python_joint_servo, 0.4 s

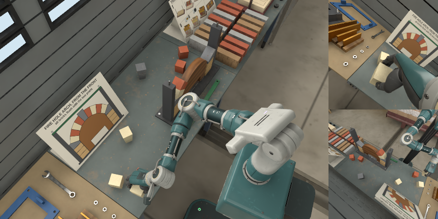R joints 59 20 -98 113 18 -84 101, 427 96 131, -1 13 -99, 100 2 0, 50, tips 14 14 125, 24 78 126, 6 79 126, -10 41 57, -21 41 51. Torso joints 882. Base. Camera 185 344 1369, 22 -46 -86, -90 -43 1
arm.servo_j([1.024, 0.350, -1.704, 1.965, 0.313, -1.458, 1.761])
arm.gripper.move(0.050)
arm.move_thumb(0.014, 0.014, 0.125)
arm.move_index(0.024, 0.078, 0.126)
arm.move_middle(0.006, 0.079, 0.126)
arm.move_ring(-0.010, 0.041, 0.057)
arm.move_little(-0.021, 0.041, 0.051)
torso.move(0.882)
base.move(0.000, 0.000, 0.000)

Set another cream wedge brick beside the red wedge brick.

arm.servo_j([1.189, 0.454, -1.573, 2.165, 0.540, -1.625, 1.685])
arm.gripper.move(0.035)
arm.move_thumb(0.018, 0.053, 0.113)
arm.move_index(0.022, 0.057, 0.121)
arm.move_middle(0.005, 0.058, 0.119)
arm.move_ring(-0.010, 0.043, 0.056)
arm.move_little(-0.021, 0.042, 0.051)
torso.move(0.883)
